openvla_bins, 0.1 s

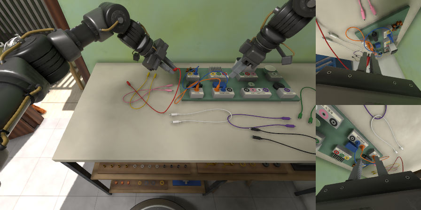R 292 -129 567, -29 48 83, -49 67 -56, 37. L 60 -148 615, 72 45 53, 43 -89 17, 11. Base. Camera 535, 0 -64 -77

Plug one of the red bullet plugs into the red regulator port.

118 128 120 128 136 137 85 142 129 123 107 136 113 0 128 128 128
